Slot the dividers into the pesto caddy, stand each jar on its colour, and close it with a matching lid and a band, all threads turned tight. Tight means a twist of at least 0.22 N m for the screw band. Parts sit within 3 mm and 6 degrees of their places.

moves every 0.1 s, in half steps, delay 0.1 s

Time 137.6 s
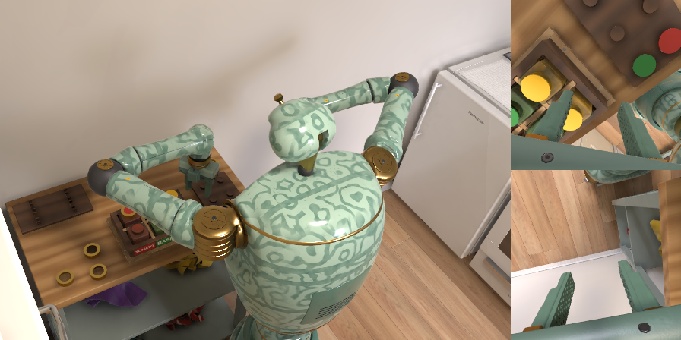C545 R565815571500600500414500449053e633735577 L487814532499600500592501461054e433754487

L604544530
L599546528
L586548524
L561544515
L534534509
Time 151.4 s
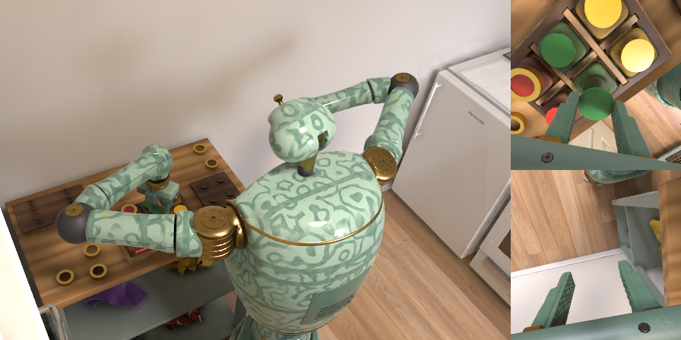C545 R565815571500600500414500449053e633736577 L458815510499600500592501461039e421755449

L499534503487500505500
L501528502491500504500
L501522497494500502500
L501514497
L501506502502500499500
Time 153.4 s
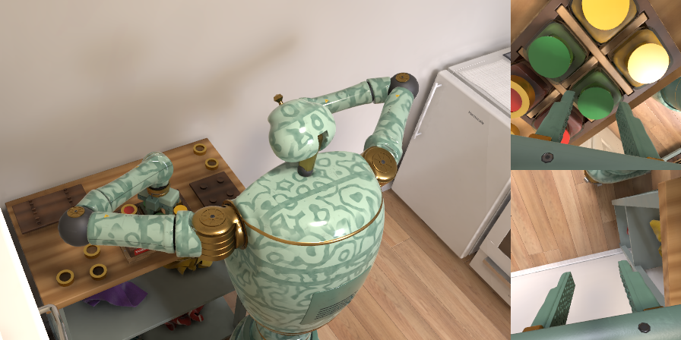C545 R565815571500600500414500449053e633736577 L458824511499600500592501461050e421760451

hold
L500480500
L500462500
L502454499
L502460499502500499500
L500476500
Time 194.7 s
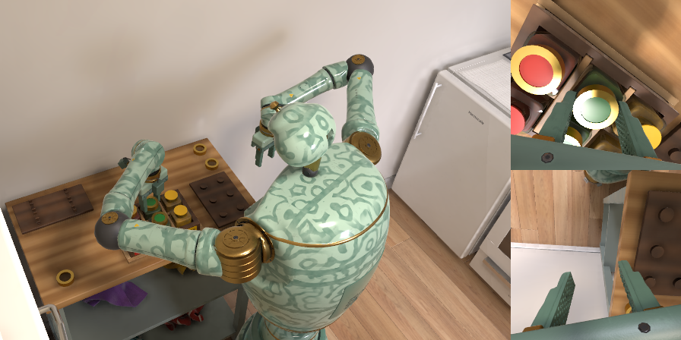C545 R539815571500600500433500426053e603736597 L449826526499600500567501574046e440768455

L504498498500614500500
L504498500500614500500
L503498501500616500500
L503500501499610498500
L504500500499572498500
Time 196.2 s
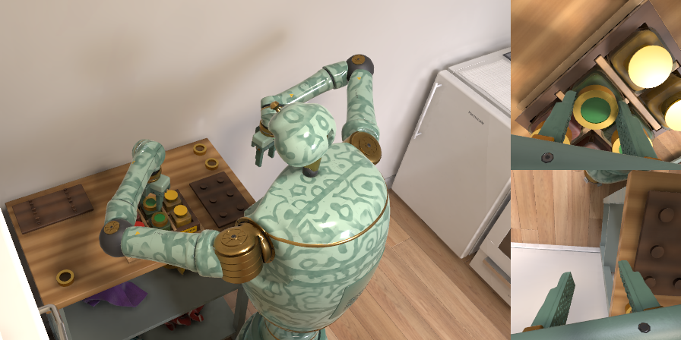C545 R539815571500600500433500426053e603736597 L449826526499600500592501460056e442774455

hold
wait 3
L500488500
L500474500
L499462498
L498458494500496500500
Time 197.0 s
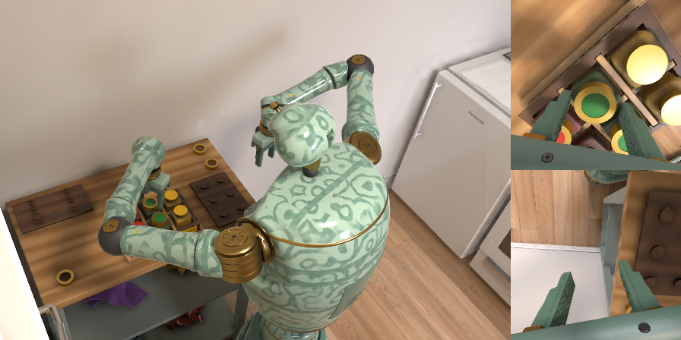C545 R539815571500600500433500426053e603736597 L449822526499600500592501461057e441773455

L489464485499476498500
L476472473499454498500
L463482459500436500500
L455490450500426500503
L450496443500416500500
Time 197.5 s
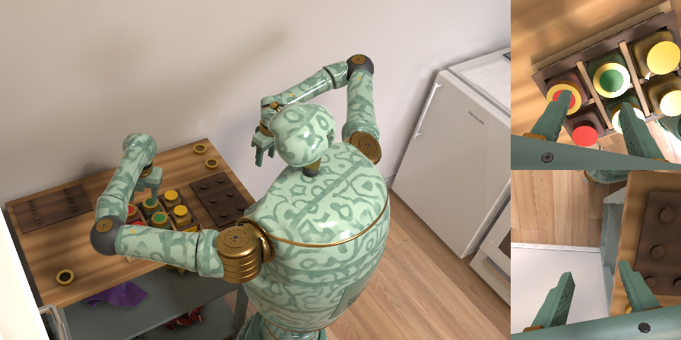C545 R539815571500600500433500426053e603736597 L443815519499600500600501495059e438766449

L447500442500410500500
L448502444500406500500
L448504444500400500500
L448506444499396498500e496478445
L450508443499394498503
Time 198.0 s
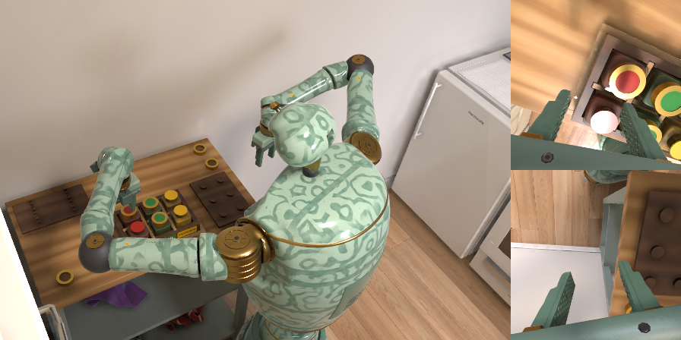C545 R539815571500600500433499426053e603736597 L430816504499600500570501572060e436762434

L448510444500392500500
L450512443500390500500
L451512445500390500500
L451514445500392500500
L449516446500392500500
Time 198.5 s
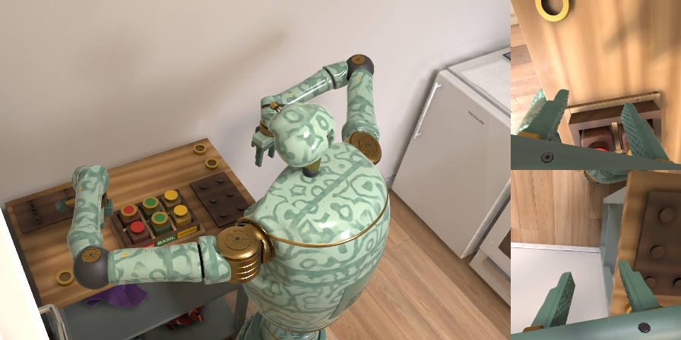C545 R539815571500600500433500426053e603736597 L417819490500600500479500598063e436758422

L449518446500394500500
L451520445499398498500
L451522445499402498500
L451526447500408500500e506496478
L455528450500412500500
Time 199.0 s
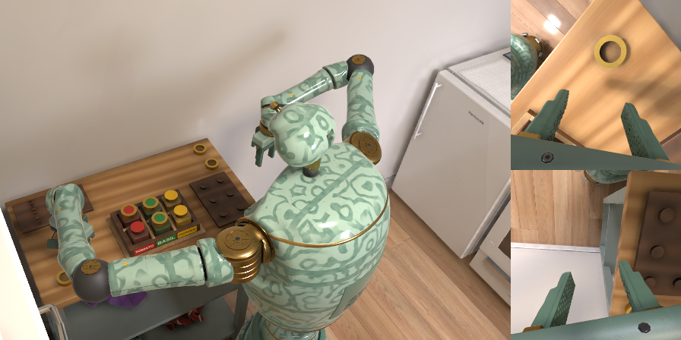C545 R539815571500600500433500426053e603736597 L404824475500600500409500541063e437758414

L462530457500420500500
L471532467500430500500
L481528482500448500500
L492524492500468500500
L501514497500486500500
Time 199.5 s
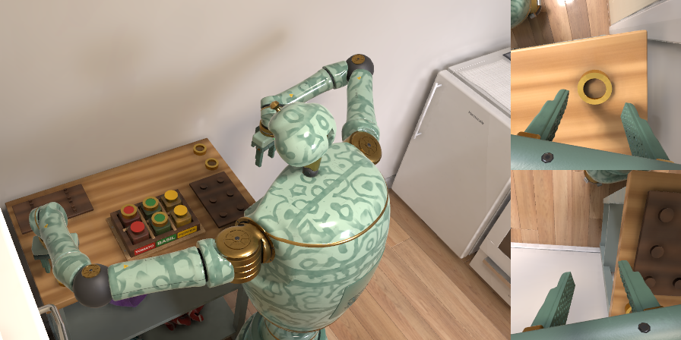C545 R539815571500600500433500426053e602736597 L396832467501600500402501481063e438759411

hold
hold
L500498500
L500502500
L503516501
L504532500
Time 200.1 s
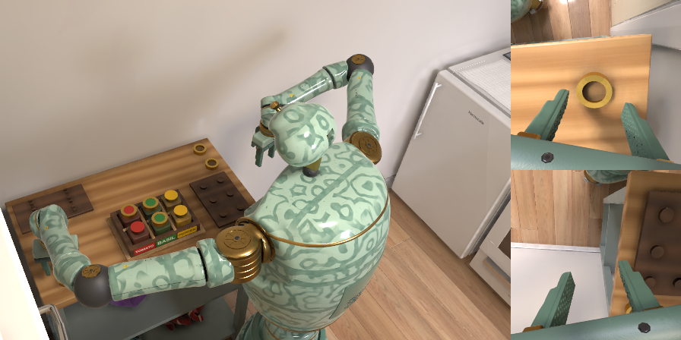C545 R539815571500600500433500426053e602736597 L396834467500600500402500478063e438760411

L506538498
L504534498
L502524499
L500516500
hold
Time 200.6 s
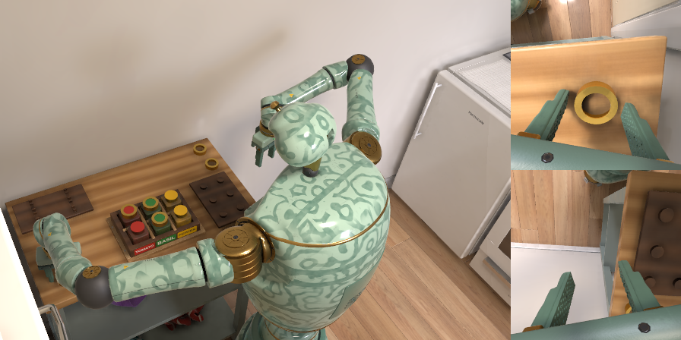C545 R539815571500600500433500426053e602736597 L397842467500600500402500478063e438763413

L502502499
hold
L502498499500500500460
L500498500500500500460
L500498500500500500460
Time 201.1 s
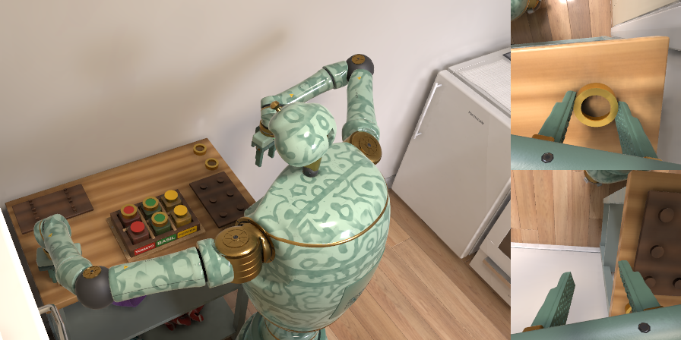C545 R539815571500600500433500426053e602736597 L397843467500600500402500478047e438764413

L500500500500500500490
L502500499500500500490
L502500499500500500490
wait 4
L500478500
L500454500
L502432499
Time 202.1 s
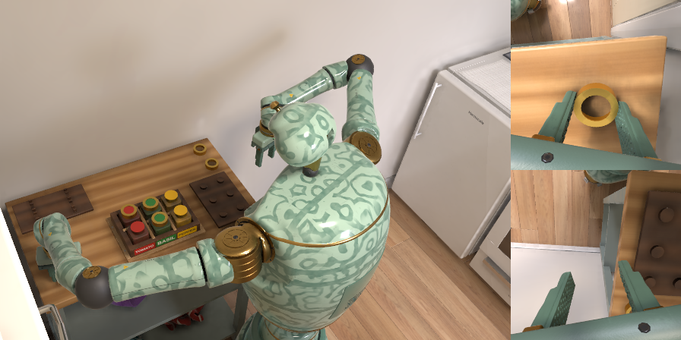C545 R539815571500600500433500426053e602736597 L397840467500600500402500478047e438763413

L506424504500494500500
L525426518500472500500e499464492
L547436534499448498500
L566446548499430498500
L576454557499418498500
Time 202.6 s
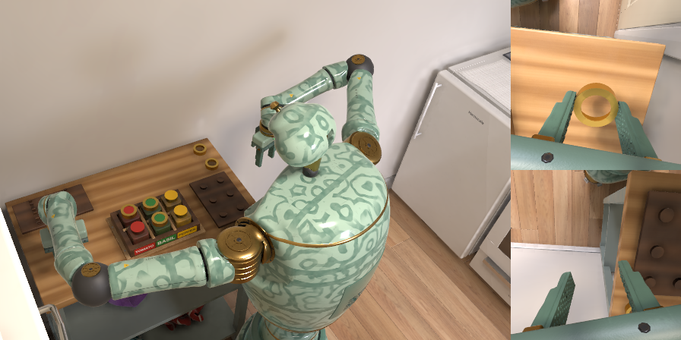C545 R539815571500600500433500426053e602736597 L403823472500600500411500454047e438755410

L582460561499408498500
L585466562501404497500
L583470563501402497500
L585474562501400497500e493462551
L585478562498402496500e496454556
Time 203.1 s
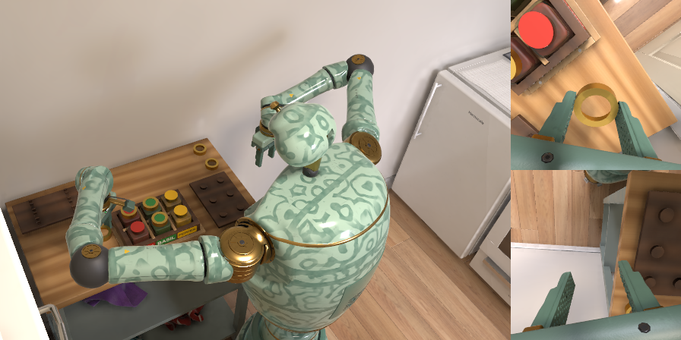C545 R539815571500600500433500426053e602736597 L424813488499600500474500403047e437748416

L582482561499408498500e498460562
L572490552499416498500
L556502539502428499500
L532514524502452499500
L512524508502476499500
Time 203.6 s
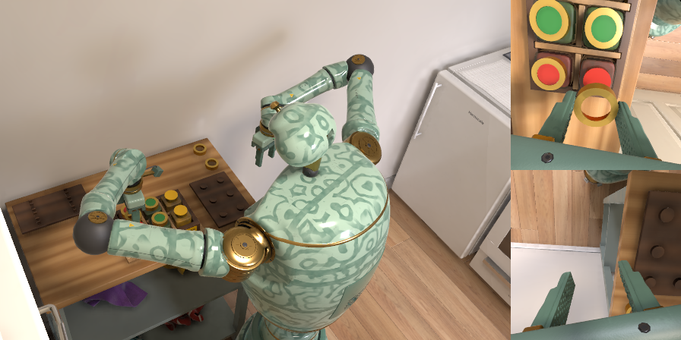C545 R539815571500600500433500426053e602736597 L442811501500600500546500411047e436739431

L503518501
hold
hold
hold
L504514498494500507500
L506528500492500512500
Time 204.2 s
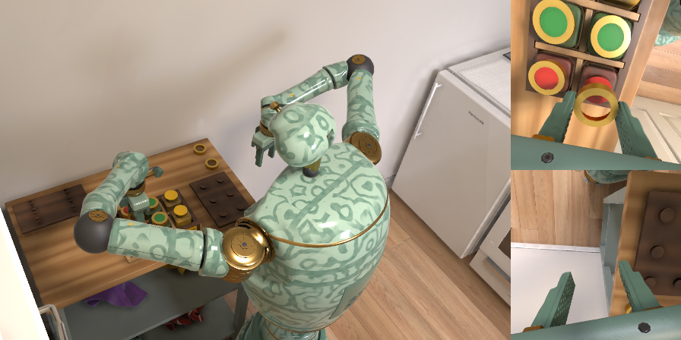C545 R539815571500600500433500426053e603736597 L442814502500600500551500414047e436740433

L507532501490500513500
L504526500493500509500
L501518497496500506500
L501512497
L499506498
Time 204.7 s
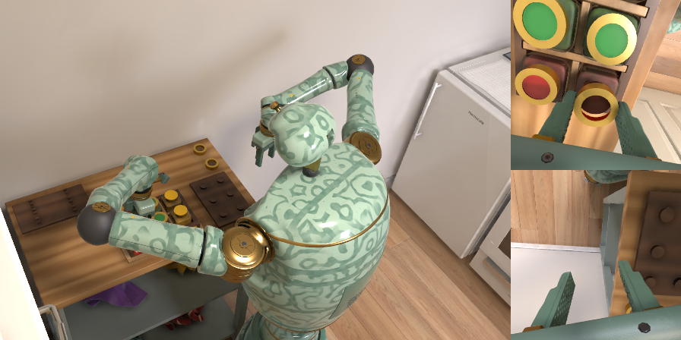C545 R539815571500600500433500426053e603736597 L443821502491599494551499414047e436741439

L497504497
L497502499503500497500
L499504498505500491500
L500506500508500488500
L500506500508500488500
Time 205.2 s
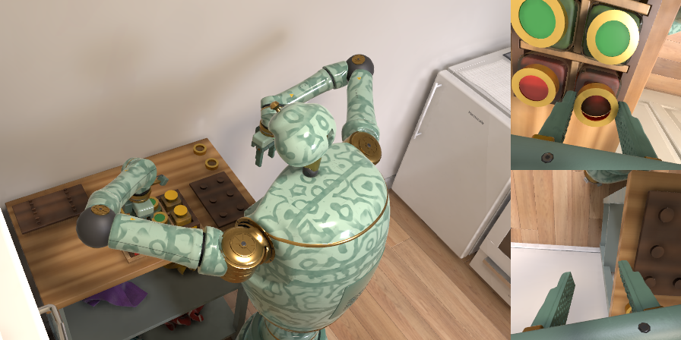C545 R539815571500600500433500426053e603736597 L443822502494600495551499414047e436743437

L502508499
L503508501503500497500
hold
hold
L500502500500546500500
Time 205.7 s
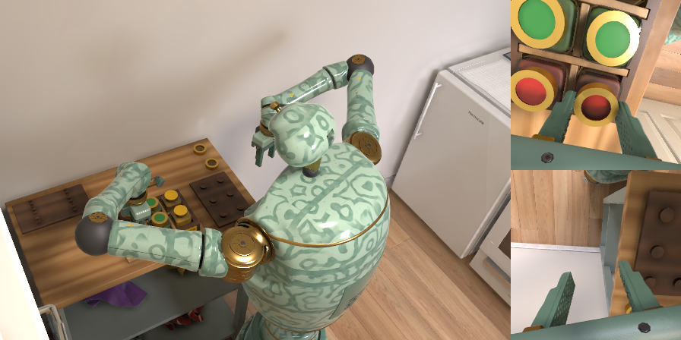C545 R539815571500600500433500426053e603736597 L443824502499600499551500414047e436745435

L502502499500592500500
L502502499500614500500
L502502499500616500500
L501502497500616500500
L501502497500616500500
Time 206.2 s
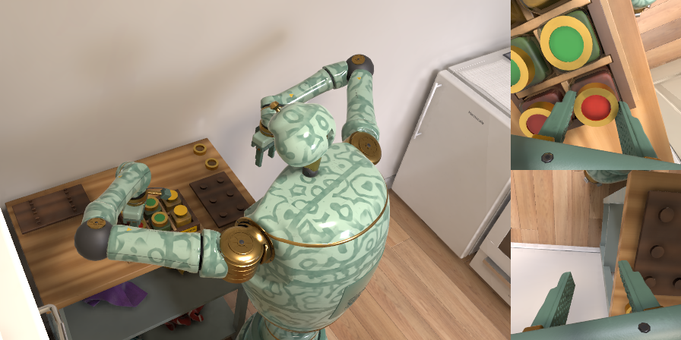C545 R539815571500600500433500426053e603736597 L443824502499600500482499402047e435749434

L501502497500616500500
L501502497498616501500
L501502497498616501500
L501502497500616500500
L501502497500616500500
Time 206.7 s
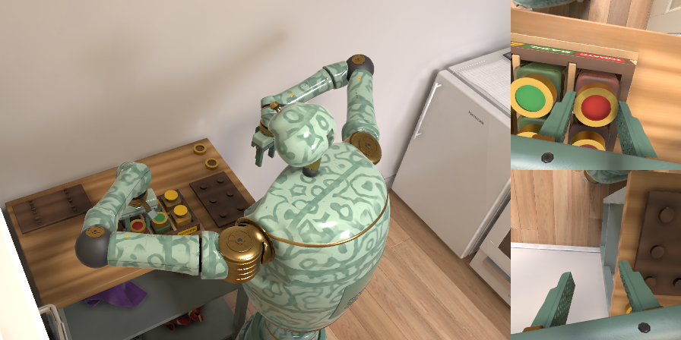C545 R539815571500600500433500426053e603736597 L443824502499600500406499466047e435754432

L501502497500616500500
L501502497498616501500
L501502497498616501500
L502502499500616500500
L500502500500616500500
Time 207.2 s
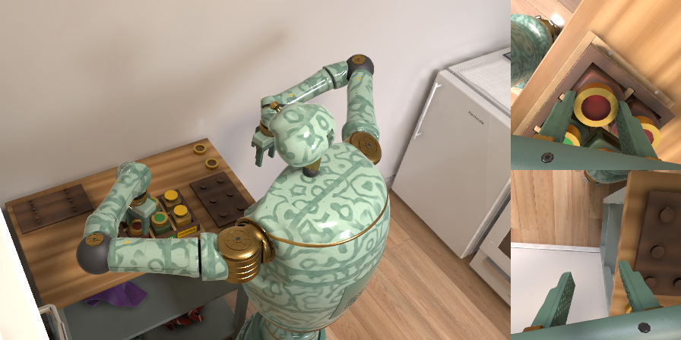C545 R539815571500600500433500426053e603736597 L443825502499600499423500563047e435759431

L500502500500616500500
L500502500500616500500
L500502500502614499500
L500502500502614499500
L500502500502616499500
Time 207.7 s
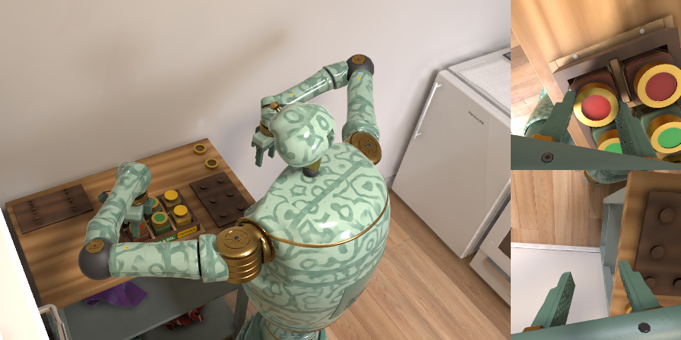C545 R539815571500600500433500426053e603736597 L443825502500600499515501599047e436764431

L500502500501616502500
L501502502503616501500e503512501
L501502502502616499500
L500502500500614500500
L503502501500614500500
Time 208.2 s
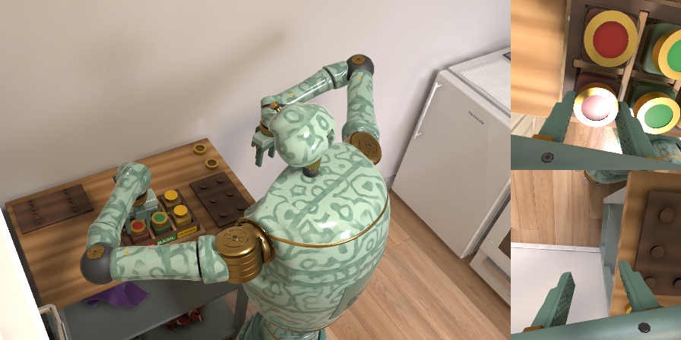C545 R539815571500600500433500426053e603736597 L443825502499600499593501537047e437768431

L503502501502616499500
L503502501502610499500
L503502501500570500500
hold
L502502499499504498500
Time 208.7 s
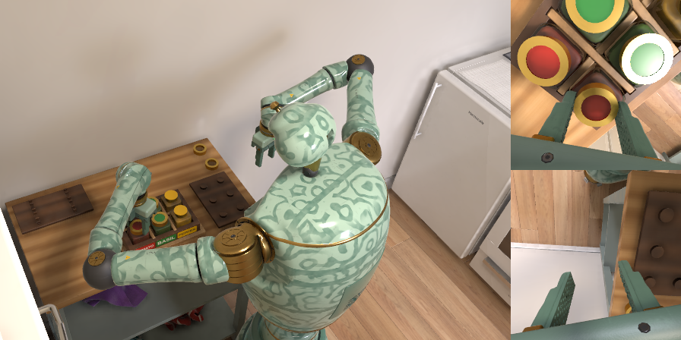C545 R539815571500600500433500426053e603736597 L443825502499600499586501449047e438772430

hold
hold
L503502501500500500510
hold
hold
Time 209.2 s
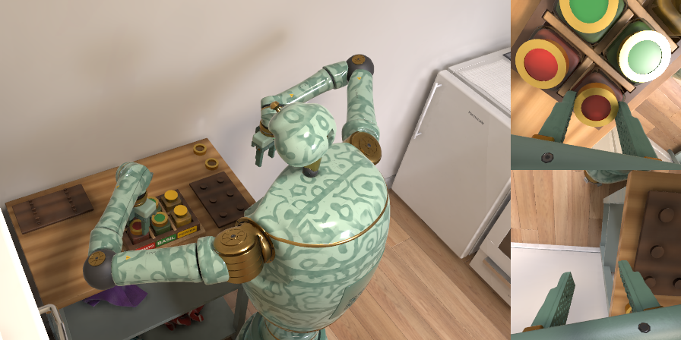C545 R539815571500600500433500426053e603736597 L443825502499600499585500447052e438772430

hold
L501498497500492500500
L499498498500456500500
L500498500500416500500
L500498500500396500500
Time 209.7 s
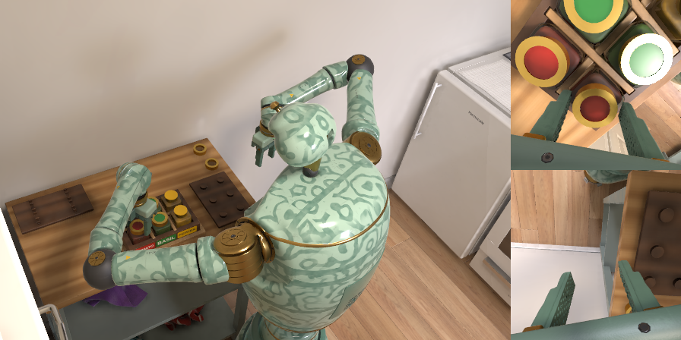C545 R539815571500600500433500426053e603736597 L443825502499600499591500458057e437772430

L502498499500392500500
L502498499500392500500
L500500500500392500500
L499500498500390500500
L500498500500390500500
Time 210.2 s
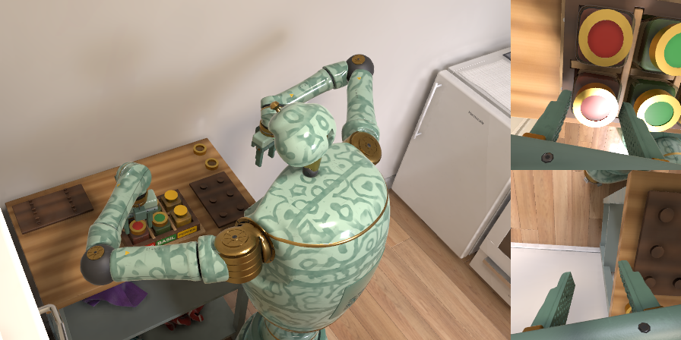C545 R539815571500600500433500426053e603736597 L443825502499600499586501550057e437768431

L502498499500392500500
L500500500500392500500
L499500498499392498500
L500498500500392500500
L502500499500392500500
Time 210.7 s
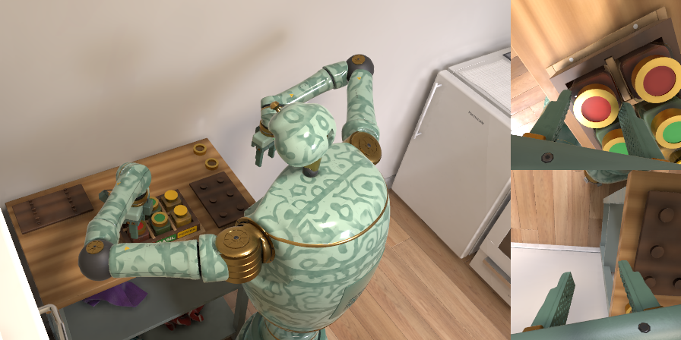C545 R539815571500600500433500426053e603736597 L443825502499600499506501600057e436764431

L502500499500392500500
L499498498500390500500
L499498498500390500500
L502500499499392498500
L500500500499392498500
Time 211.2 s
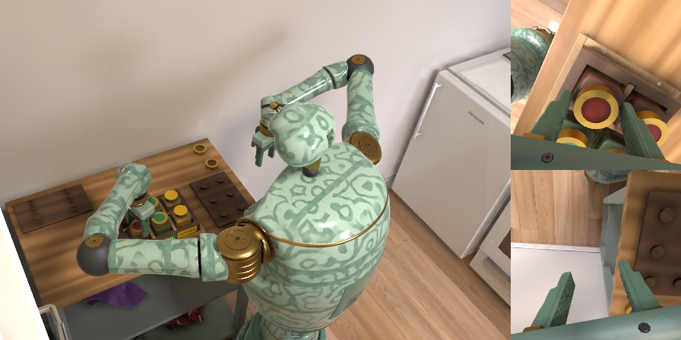C545 R539815571500600500433500426053e603736597 L443825502499600500420500561057e435760431

L500498500500392500500
L502498499500392500500e499476503
L502498499500392500500
L500498500500390500500
L500500500500392500500
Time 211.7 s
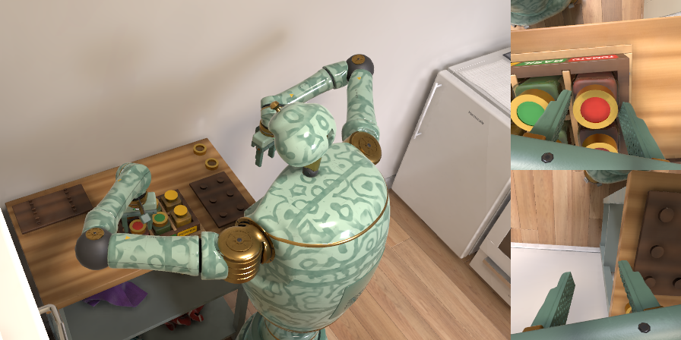C545 R539815571500600500433500426053e603736597 L443825502499600500405499468057e435755432

L500500500500398500500
L501500497499434498500
hold
L499498498500496500500
L500498500
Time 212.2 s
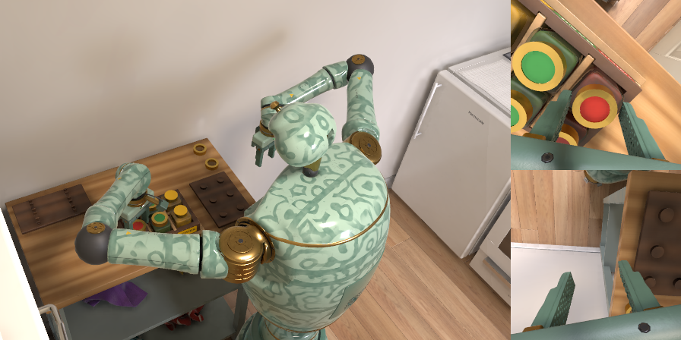C545 R539815571500600500433500426053e603736597 L443825502500600499447499415057e435752433

L502500499500500500460
L502500499500502500460
L501500497500502500460
L499500498500500500490
L500500500500500500490
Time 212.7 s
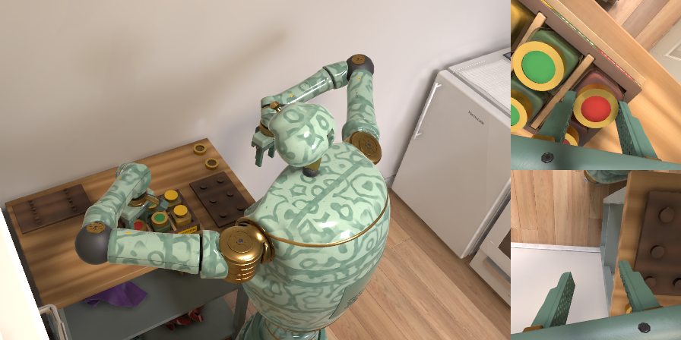C545 R539815571500600500433500426053e603736597 L443825502500600499446499416047e435752433

L502500499500500500490
hold
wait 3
L500500500500542500500
L500500500500586500500
L501500497500604500500
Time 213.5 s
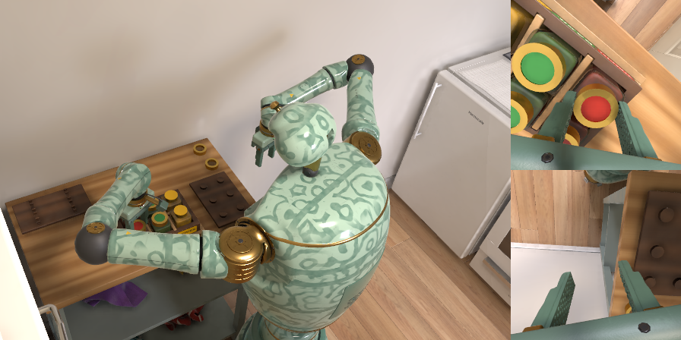C545 R539815571500600500433500426053e603736597 L443825502499600499438499421047e435752433

L501500497502606499500
L502500499500606500500
L502500499500608500500
L502500499500608500500
L502500499500606500500
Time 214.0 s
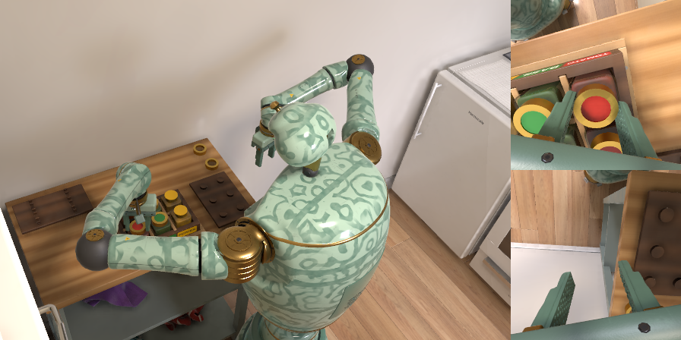C545 R539815571500600500433500426053e603736597 L443825502499600499400499505047e435757432

L502500499500606500500
L502500499499606498500
L501500497499606498500
L501500497500606500500
L501500497500606500500
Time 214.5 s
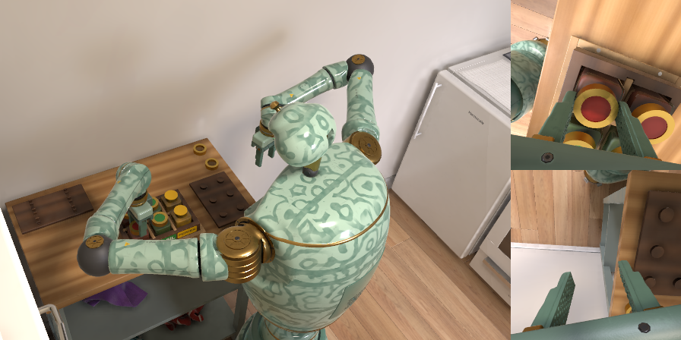C545 R539815571500600500433500426053e603736597 L443825502499600499446500584047e436761431

L502500499499606498500
L502500499499608498500
L502500499500608500500
L501500497500606500500
L501500497500606500500e502508499
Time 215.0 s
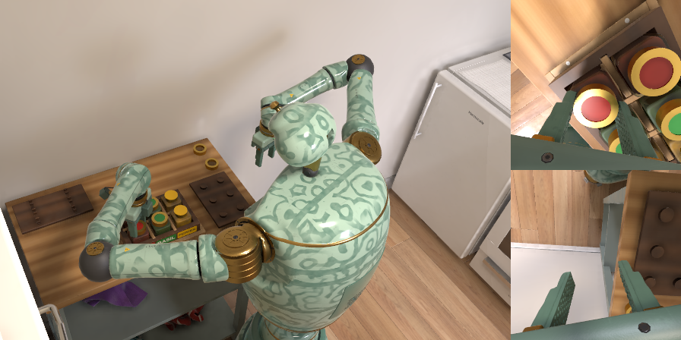C545 R539815571500600500433500426053e603736597 L443826502500600499539501592047e436766431

L502500499500606500500
L502500499500606500500
L502500499500608500500
L502500499500608500500
L502500499502608499500
